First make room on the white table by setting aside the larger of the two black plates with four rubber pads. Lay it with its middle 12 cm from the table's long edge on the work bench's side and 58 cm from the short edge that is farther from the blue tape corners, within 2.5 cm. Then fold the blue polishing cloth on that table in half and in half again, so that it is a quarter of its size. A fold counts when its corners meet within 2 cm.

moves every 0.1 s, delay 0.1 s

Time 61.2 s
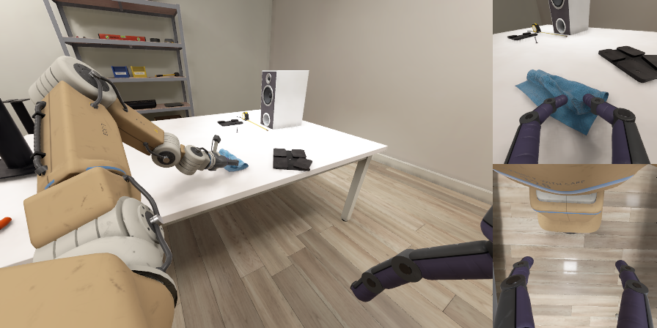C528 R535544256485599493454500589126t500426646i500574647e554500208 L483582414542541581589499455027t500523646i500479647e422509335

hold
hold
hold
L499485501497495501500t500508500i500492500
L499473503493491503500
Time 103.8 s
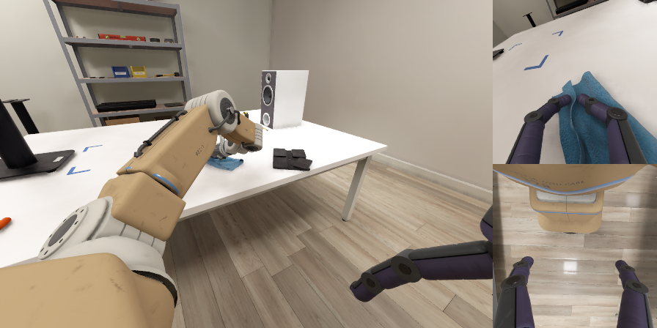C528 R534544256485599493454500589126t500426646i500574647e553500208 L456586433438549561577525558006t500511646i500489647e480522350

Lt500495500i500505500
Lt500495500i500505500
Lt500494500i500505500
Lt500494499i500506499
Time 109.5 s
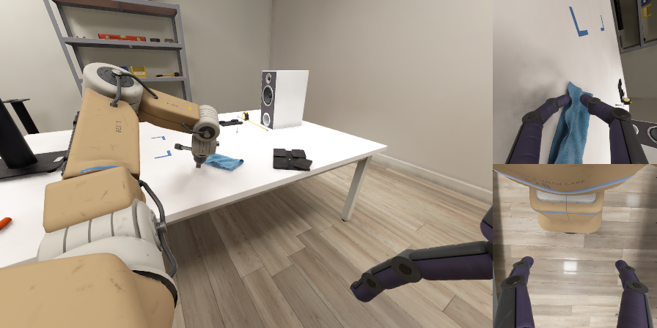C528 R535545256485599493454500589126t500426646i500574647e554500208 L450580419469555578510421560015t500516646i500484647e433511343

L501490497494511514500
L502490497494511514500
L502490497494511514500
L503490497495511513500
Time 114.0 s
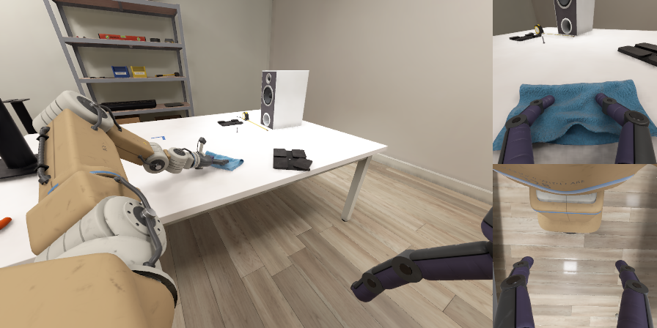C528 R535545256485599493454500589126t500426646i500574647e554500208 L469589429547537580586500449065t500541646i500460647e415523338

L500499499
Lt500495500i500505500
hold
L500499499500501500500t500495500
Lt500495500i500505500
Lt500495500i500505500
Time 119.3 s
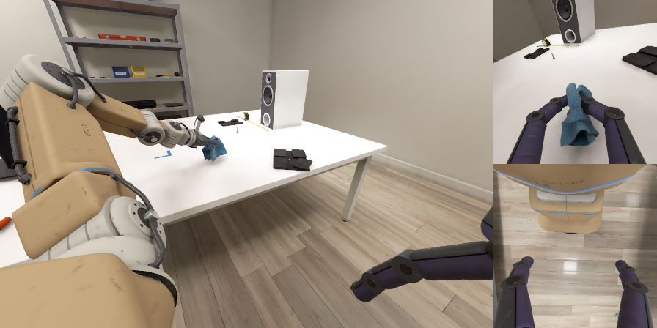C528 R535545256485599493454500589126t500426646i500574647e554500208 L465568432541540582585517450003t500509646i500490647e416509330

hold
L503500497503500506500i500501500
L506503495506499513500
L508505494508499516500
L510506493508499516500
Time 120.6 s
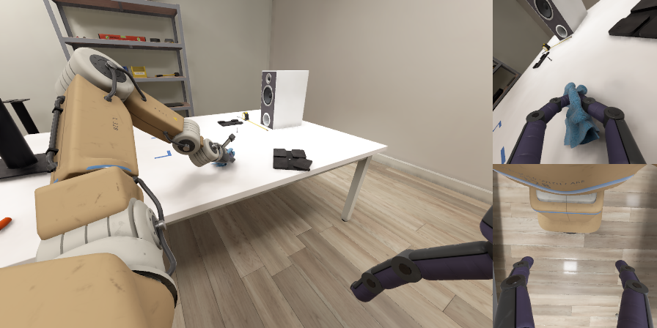C528 R535545256485599493454500589126t500426646i500574647e553500208 L483579421520540589571557458003t500509646i500489647e432507340

L523511486495498496500
L520510487494498495500
L512505492495499497500
L504500496498500499500
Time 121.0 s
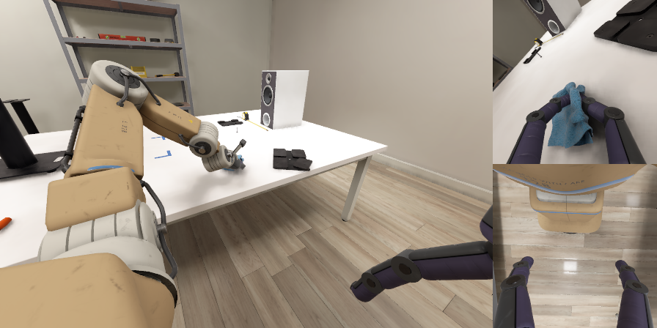C528 R535545256485599493454500589126t500426646i500574647e553500208 L491584416521546586574550456003t500509646i500489647e435511343

hold
hold
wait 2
L500499499497500494500t500501500i500500499
L500499499493500487500t500509500i500493500
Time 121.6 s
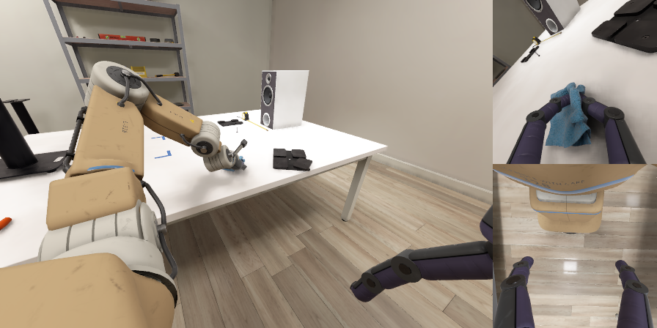C528 R535545256485599493454500589126t500426646i500574647e553500208 L491584416521546586575550456003t500509646i500489647e435511343

L500499499491500485500t500517500i500486500
L500499499491500485500t500518500i500484500
L501499499491500485500
L500499499492500485500
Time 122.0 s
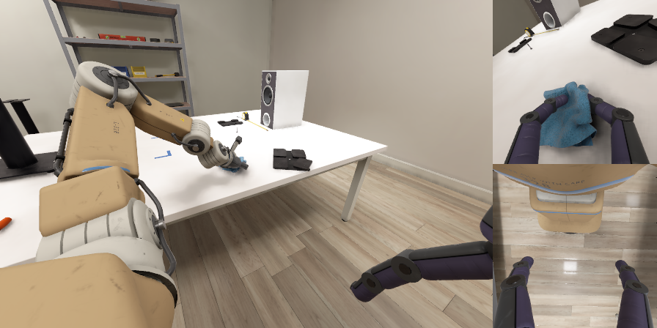C528 R535545256485599493454500589126t500426646i500574647e554500208 L492584416530551581582529451027t500523646i500479647e430511341

L500499499495500491500
hold
hold
hold
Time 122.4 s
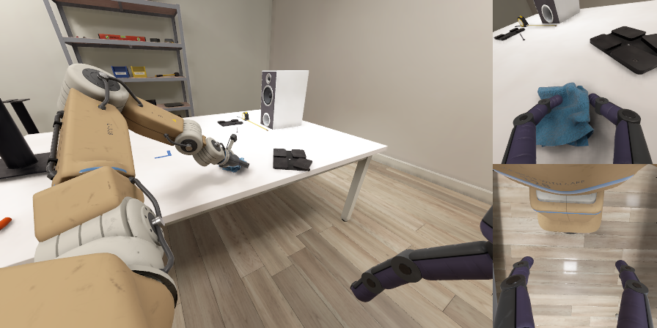C528 R535545256485599493454500589126t500426646i500574647e554500208 L493585415537553577585514450039t500528646i500473646e426512340

L502487496497498494500t500512500i500488500
L504476493495495489500t500520500i500479500
L497466492495492490500i500481500
L485462493496490495500
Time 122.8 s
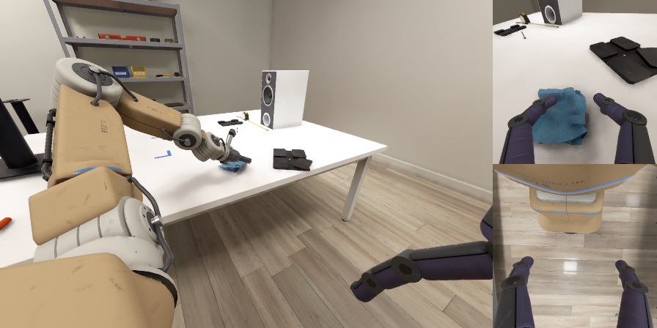C528 R535545256485599493454500589126t500426646i500574647e554500208 L493579414538553576588503453065t500542647i500460647e425510338

L476459494497489499500
L475461496499489500500e497481480
L484475497e497492489
L494490498e500499498
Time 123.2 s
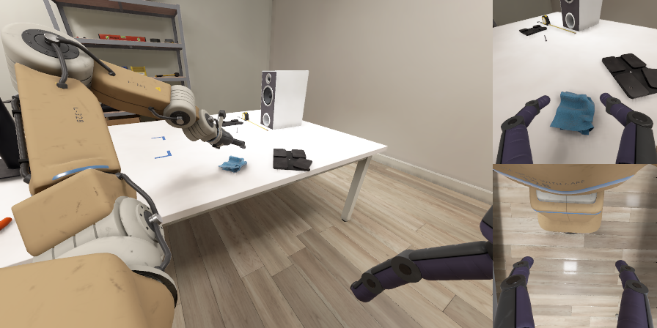C528 R535545256485599493454500589126t500426646i500574647e554500208 L484563412528554579595499467079t500548646i500452646e423499327

Le502501503
L499498499500499500500
L499498499
L500499499500500500500
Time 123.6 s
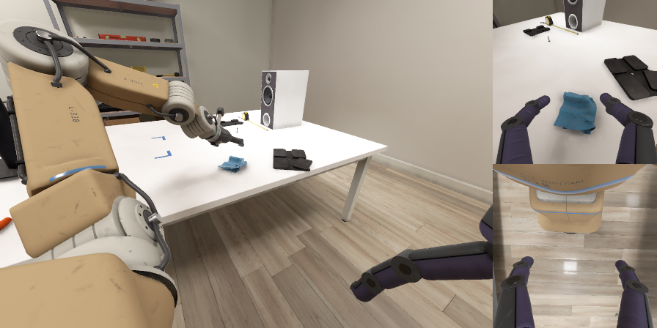C528 R535545256485599493454500589126t500426646i500574647e554500208 L484563412527554580595499468079t500548646i500452646e423499327

L498500499500501500500
L485509494503506499500
L472519488505512498500
L465525484507514497500
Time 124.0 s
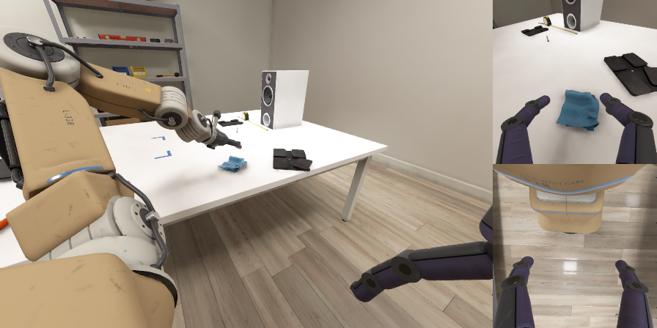C528 R535545256485599493454500589126t500426646i500574647e553500208 L480566411532552579593500463079t500548646i500452646e419501326

L466525484507514496500
L470527486506512497500
L475527488506510497500
L481527490505508497500
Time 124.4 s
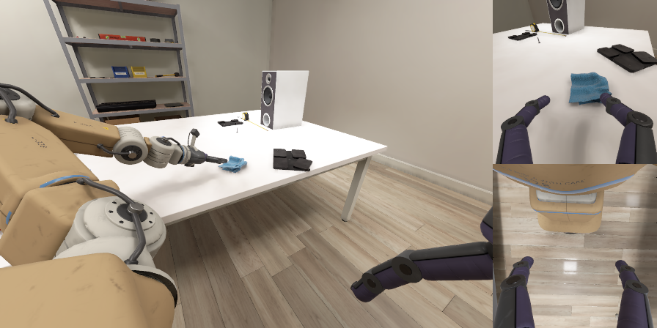C528 R535545256485599493454500589126t500426646i500574647e554500208 L467577405549543576584499446079t500548646i500452646e402515316

L486525492504506497500e505504512
L491517494e515490519
L495506496501501500500e512491513
Le504499505
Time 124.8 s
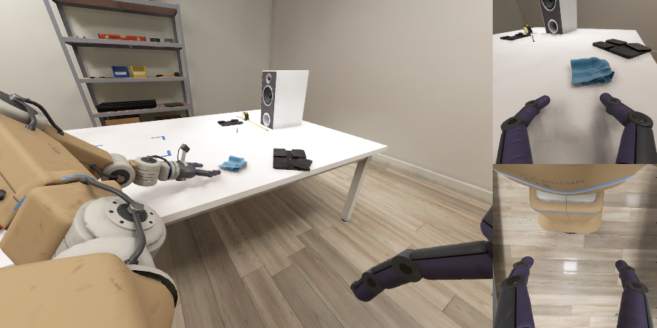C528 R535545256485599493454500589126t500426646i500574647e554500208 L462586402556538574580499440079t500548646i500452646e402517318

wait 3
L500498500
hold
hold
L505498499500499500500t500496500i500504500
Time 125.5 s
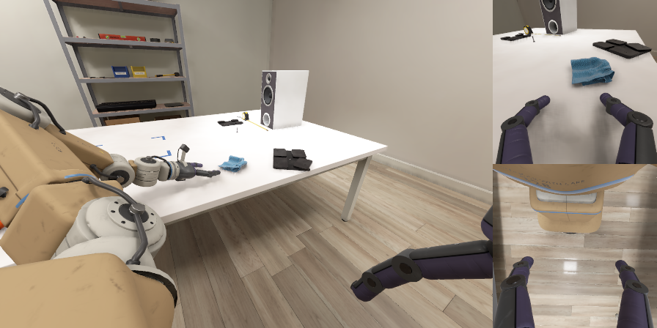C528 R535544256485599493454500589126t500426646i500574647e554500208 L462585402556538574580499440079t500548646i500452646e402517319

L509499499499498499500t500487500i500512500
L512499499498498499500t500488500i500512500
L511499499498498499500t500490500i500512500
L511499499498498500500t500489500i500512500
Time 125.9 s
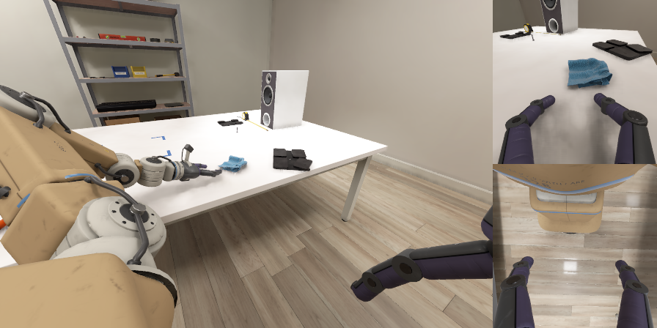C528 R535544256485599493454500589126t500426646i500574647e554500208 L466586402554539575581498442058t500537646i500462646e403517320

L511499499498498500500t500495499i500508499
L511499499498498499500t500496500i500504500
L511499499498498499500t500495499i500506499
L511499499t500487497i500517496
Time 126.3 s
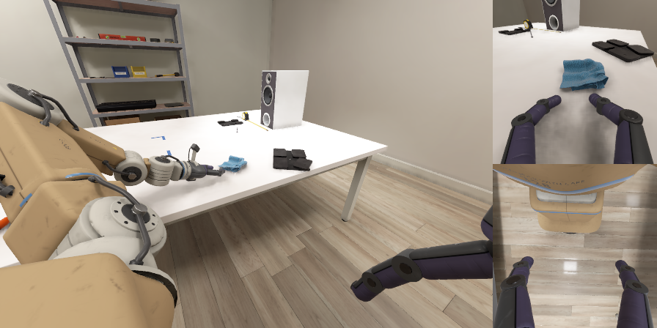C528 R535544256485599493454500589126t500426646i500574647e554500208 L471586402552541575583495445042t500530646i500471646e405517323

L511499499499498500500t500496499i500506499
L511499500498498499500t500502501i500497501
L511499500498498499500
L511499499498498499500i500494502
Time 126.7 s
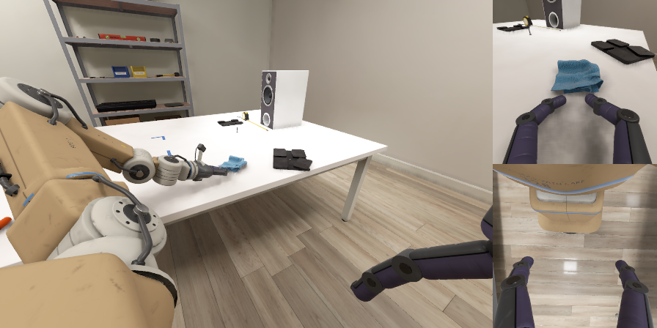C528 R535544256485599493454500589126t500426646i500574647e554500208 L475587402551542575585493447032t500525645i500477645e406517325

L511499499498498500500
L507498499
hold
hold
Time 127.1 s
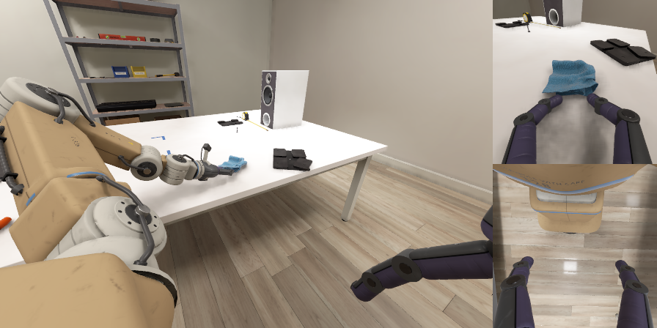C528 R535544256485599493454500589126t500426646i500574647e554500208 L479587402549544576586492449038t500527646i500473647e408517327

hold
L501498502500500499500
L503499505499499498500
L504499505
L503499505
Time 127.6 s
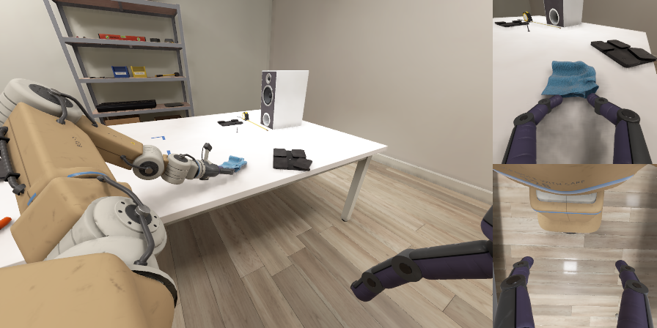C528 R535544256485599493454500589126t500426646i500574647e554500208 L480587404549543575586490450038t500527646i500473647e408518328

L503499505501499500500
L503498505501499501500
L502498503
hold
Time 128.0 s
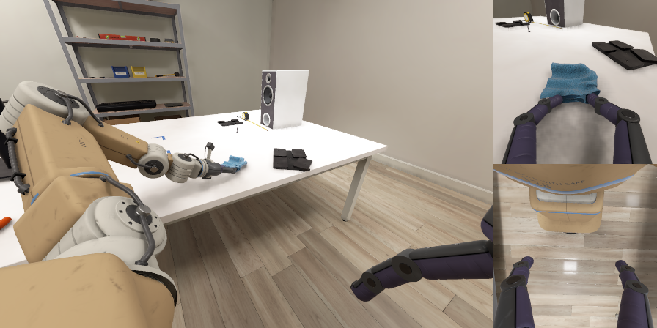C528 R535544256485599493454500589126t500426646i500574647e554500208 L481587406548543576586491450038t500527646i500473647e410519330

hold
hold
L500500499502499503500
L500502499503499505500
L500502498502500504500
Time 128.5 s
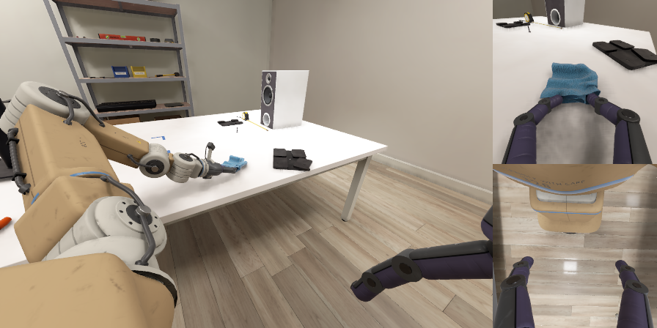C528 R535544256485599493454500589126t500426646i500574647e554500208 L481588406547543577587493451038t500527646i500473647e410519331

hold
hold
hold
L499498498t500513500i500487500
L497496495t500529499i500472499
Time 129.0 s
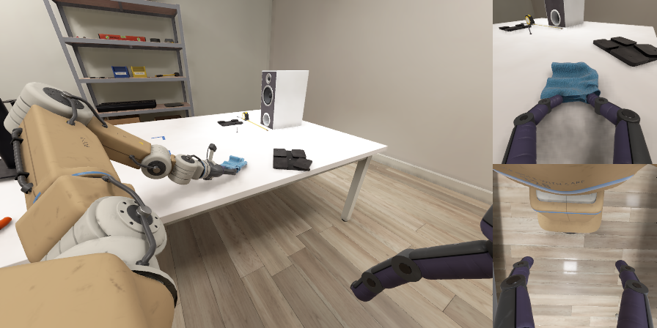C528 R535544256485599493454500589126t500426646i500574647e554500208 L481588406545544578587497451038t500528646i500473647e411519332

L493493487t500545496i500455496
L489491482t500541497i500452494
L492493486t500520500i500473498
Lt500504502i500492501
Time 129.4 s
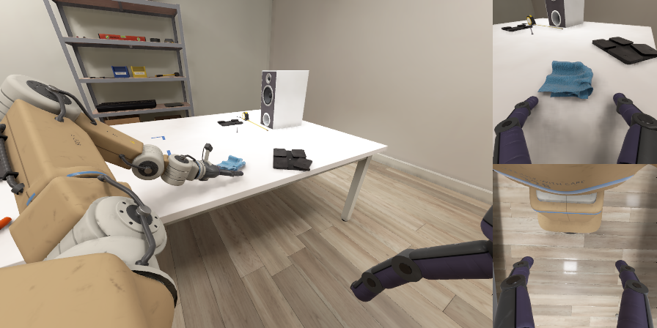C528 R535544256485599493454500589126t500426646i500574647e554500208 L478586401545544578587497451126t500576644i500422643e408516327

Lt500500501
Lt500501500
Lt500501500
hold
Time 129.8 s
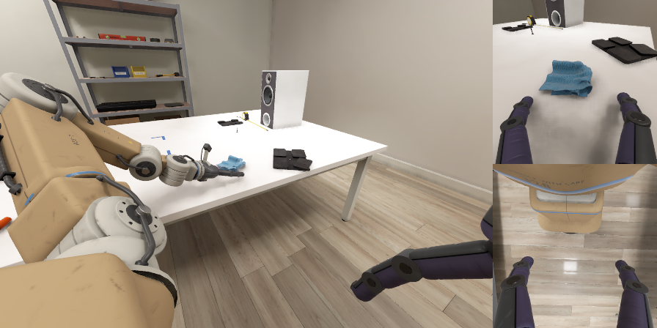C528 R535544256485599493454500589126t500426646i500574647e554500208 L478586401545544578587497451126t500576645i500425646e408516327

L499498499
L498498499t500499500
hold
hold
hold
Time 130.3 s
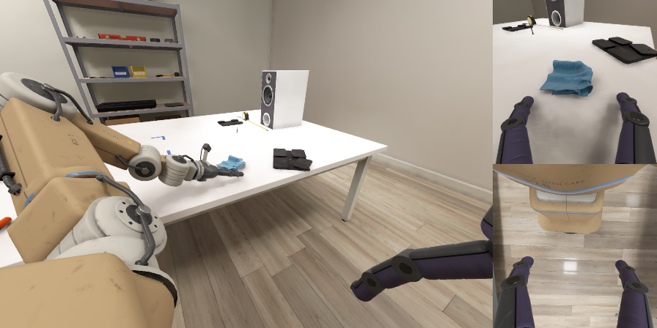C528 R535544256485599493454500589126t500426646i500574647e554500208 L478586401545544578587497451126t500575646i500425646e408515326

Lt500488500i500512500
Li500513500
Lt500489500i500512500
Lt500493500i500511500
Lt500494500i500511500
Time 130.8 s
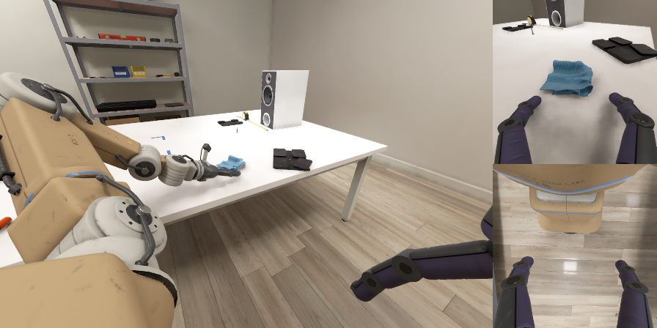C528 R535544256485599493454500589126t500426646i500574647e554500208 L478586401545544578587497451107t500562646i500439647e408515326

Lt500494500i500511500
Lt500494500i500511500
Lt500493500i500511500
Lt500493500i500512500
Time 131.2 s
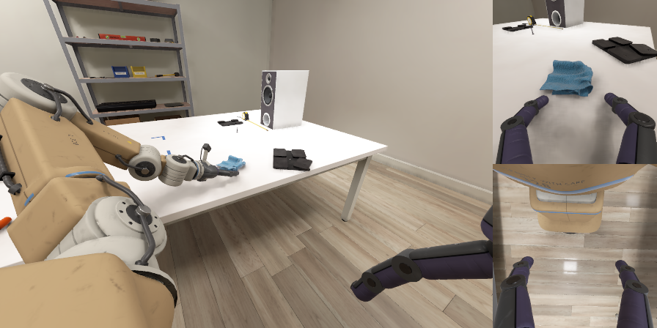C528 R535544256485599493454500589126t500426646i500574647e554500208 L478586401545544578587497451086t500554646i500452647e408515326

Lt500492500i500512500
Lt500492500i500512500
Lt500492500i500511500
Lt500492500i500505500
